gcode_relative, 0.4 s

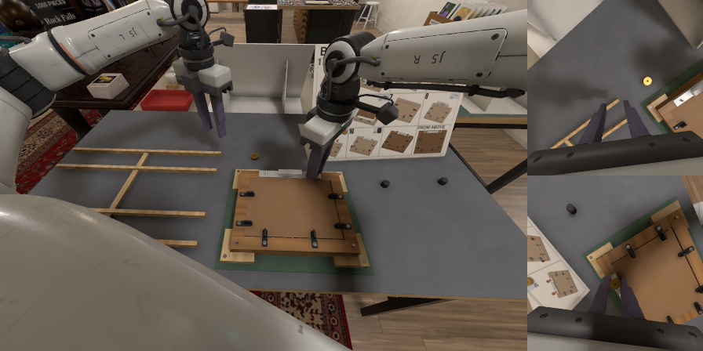R 486 58 53, 0 0 -100, -96 27 0, 24. L 479 350 93, -1 0 -100, -10 -99 0, 40. Base. Camera 139 34 421, 58 28 -77, 44 -90 0

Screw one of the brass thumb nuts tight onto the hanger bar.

T1 G91 G1 X0.0 Y0.0 Z0.0 A0.1 B0.0 C27.7 S38.7
